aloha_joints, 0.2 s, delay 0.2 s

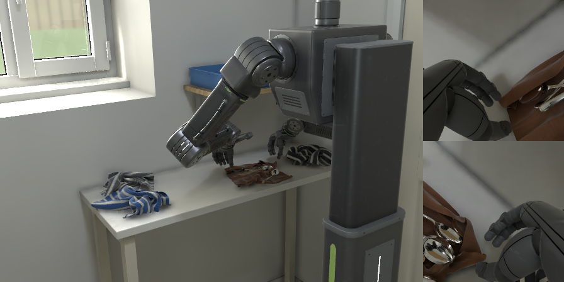R joints 0 24 -24 111 -5 -63 40, 475 -186 857, 13 0 -99, 99 -9 13, 27, tips 12 19 105, 20 59 106, 5 60 105, -8 34 56, -18 33 50. L joints 32 28 -66 98 9 -52 65, 498 19 856, 7 -24 -97, -98 17 -11, 28, tips 12 -20 105, 18 -60 105, 4 -60 105, -11 -60 102, -23 -61 92. Torso joints 823. Base. Camera -828 902 1420, 82 -50 -29, -53 -85 -3
[0.557, 0.490, -1.151, 1.708, 0.163, -0.913, 1.131, 0.34, 0.012, -0.020, 0.105, 0.018, -0.060, 0.105, 0.004, -0.060, 0.105, -0.011, -0.060, 0.102, -0.023, -0.061, 0.092, -0.004, 0.419, -0.421, 1.934, -0.082, -1.105, 0.694, 0.34, 0.012, 0.019, 0.105, 0.020, 0.059, 0.106, 0.005, 0.060, 0.105, -0.008, 0.034, 0.056, -0.018, 0.033, 0.050, 0.823, 0.000, 0.000, 0.000]

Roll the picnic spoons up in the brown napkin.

[0.568, 0.454, -1.139, 1.604, 0.184, -0.803, 1.125, 0.35, 0.012, -0.019, 0.105, 0.017, -0.060, 0.105, 0.004, -0.060, 0.105, -0.011, -0.060, 0.102, -0.023, -0.061, 0.092, 0.087, 0.207, -0.422, 1.785, -0.342, -1.261, 0.876, 0.34, 0.012, 0.019, 0.105, 0.020, 0.059, 0.106, 0.005, 0.059, 0.105, -0.008, 0.034, 0.056, -0.017, 0.033, 0.050, 0.823, 0.000, 0.000, 0.000]
